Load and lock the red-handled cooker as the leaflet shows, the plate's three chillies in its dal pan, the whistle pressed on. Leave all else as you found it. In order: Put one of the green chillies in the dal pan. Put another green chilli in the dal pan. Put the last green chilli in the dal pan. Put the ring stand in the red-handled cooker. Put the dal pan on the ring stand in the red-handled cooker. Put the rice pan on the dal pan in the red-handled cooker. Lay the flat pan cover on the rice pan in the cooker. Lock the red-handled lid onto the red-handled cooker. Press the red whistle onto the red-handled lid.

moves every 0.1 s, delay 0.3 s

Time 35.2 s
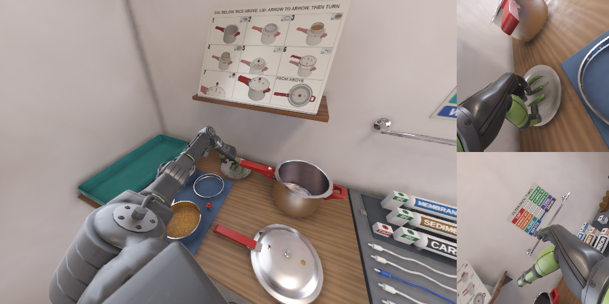C538 R615547274484485598598490515096t515488623i521606624m504606625r487607622l472604602e588624188 L505645412505597522403499526012t517472606i518433608m506456574r490460566l479461560e456597341 E543538

L500497497
hold
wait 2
L503500501497502501500
L506502502494504501500
L507507502494504501500t500497499i500503499m500500499r500500499l500500499
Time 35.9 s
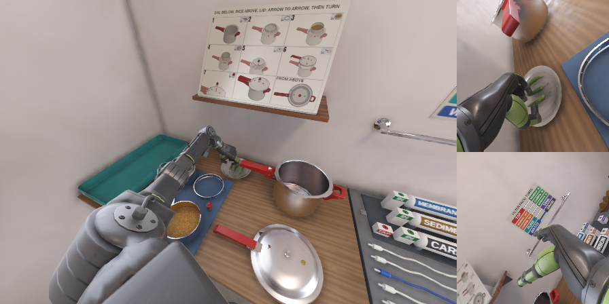C538 R615547274484485598598490515096t515488623i521606624m504606625r487607622l472604602e588624188 L505645411505597522403499526012t517472606i518433608m506456574r490460566l479461560e456597340 E543538

L505512502496502501500t500499500i499500500m500500501r500500501l501500500
L503512500498501501500t500498499i500502499m500500499r500500499l500500499
L500510498t500498501i500503501m500500501r500500501l500500501
L497505498t500499500i500502500m500500499r500500499l500500499
L495501498t500498499i500503499m500500497r500500498l500500498
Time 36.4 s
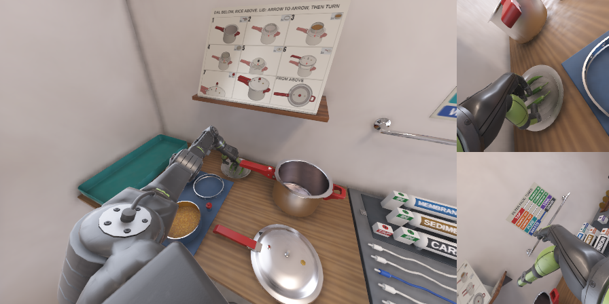C538 R615547274484485598598490515096t515488623i521606624m504606625r487607622l472604602e588624188 L507650413505599513405500530010t517471606i517434607m506457574r490460566l479461559e468588345 E543538

L496499499t500500499i500501500m500500501r499500500l501500500
Lt500498499i500503499m500500499r500500499l500500499
Lt500500501i500501500m500500502r500500502l500500501
Lt500498500i500503499m500500499r500499499l500500499
Lt500500501i500499501m500500502r500500501l500500501
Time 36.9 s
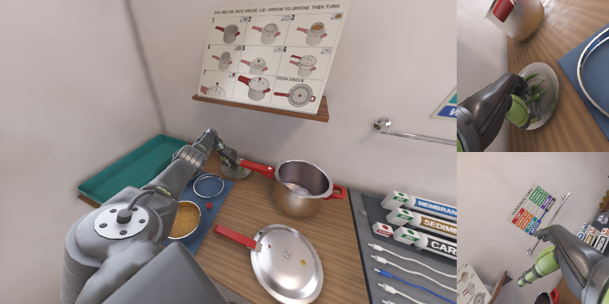C538 R615547274484485598598490515096t515488623i521606624m504606625r487607622l472604602e588624188 L506652413504599513405500530007t517469605i518437607m506457573r490460565l479461558e471585347 E543538

Lr500500501
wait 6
R500501499 Le497506499
R500505499e500506500 L500497498e492513498
R500510498e500511500 Le490519497
R500513498e500514500 L499498499e490520498
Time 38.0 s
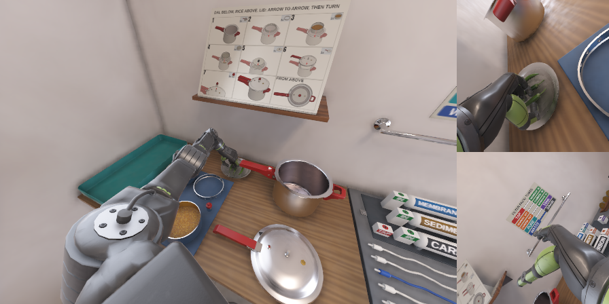C538 R615547274484485598598490515096t515488623i521606624m504606625r487607622l472604602e588624188 L506652413504599513405500530006t517468606i518437608m506457574r490460566l478461559e471584347 E543538

R500516498e501517501 Le491520499
R500517499e501518501 Le492520500
R500517499e501518501 Le494519500
R500515498e501516501 Le495515500
R500512498e501514500 Le497512501
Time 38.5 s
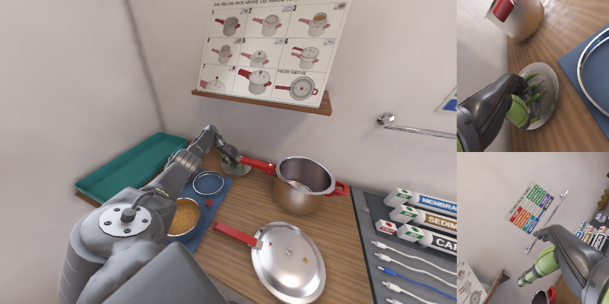C538 R615547274484485598598490515096t515488623i521606624m504606625r487607622l472604602e588624188 L506646413504599513405500531006t517468606i518437608m506457574r490460566l478461559e466588346 E543538

R500509498e501510500 L500499499e498509501
R500506499e500506500 Le499505500
Re499502500
hold
R500499498
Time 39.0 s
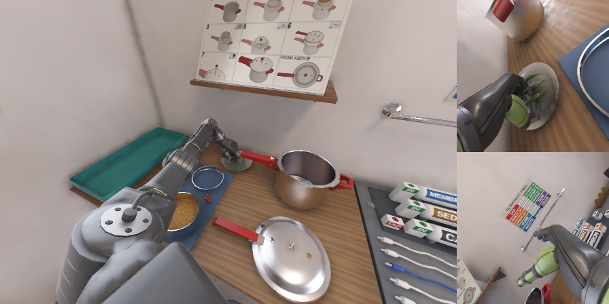C538 R615547274484485598598490515096t515488623i521606624m504606625r487607622l472604602e588624189 L506637413504599513405500531006t517468606i518437608m506457574r490460566l478461559e464588346 E543538

hold
hold
L499501499
L498504500
L498504501
L499505500
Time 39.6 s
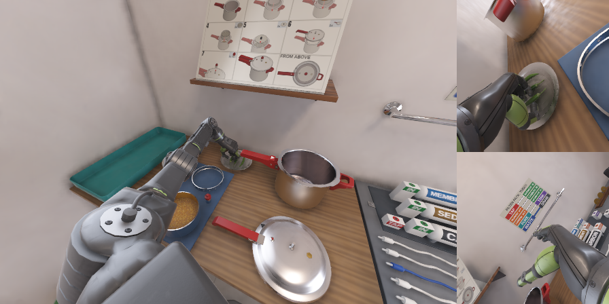C538 R615547274484485598598490515096t515488623i521606624m504606625r487607622l472604602e588624189 L506637413504599513405500531006t517468606i518437608m506457574r490460566l478461559e464588346 E543538

hold
Lt500495500i500504500
hold
Li500504501
Li500504501
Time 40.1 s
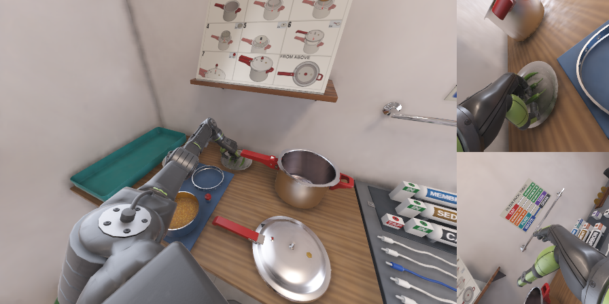C538 R615547274484485598598490515096t515488623i521606624m504606625r487607622l472604602e588624189 L506638414505599513405501531006t517468606i518438607m506457574r490460566l478461559e465586347 E543538

L500500499t500502499i500501499m500500499
Lt500500499i500502498m500500497r500500497l501500498
hold
Lt501498499i501503499m500500497r500500497l501500497
Lm500500497r500500497
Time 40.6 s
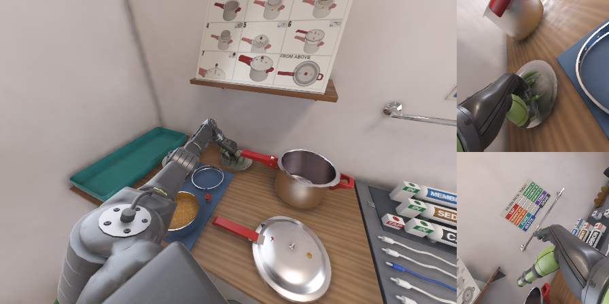C538 R615547274484485598598490515096t515488623i521606624m504606625r487607622l472604602e588624189 L505639413505599513405500531000t517465606i518442608m506457574r490460566l478461559e465587346 E543538

Lm500500497r500500497l500500498
Lm500500497l500499498
Lm500500497r500499498
hold
hold
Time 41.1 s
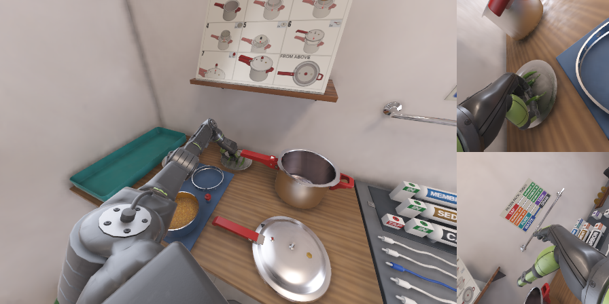C538 R615547274484485598598490515096t515488623i521606624m504606625r487607622l472604602e588624189 L505639413504599513405500531000t518465605i519443607m506457569r490460562l479461556e465587346 E543538

L500498499
L500495499
L500491499
L499486498
L496478493
L493472487
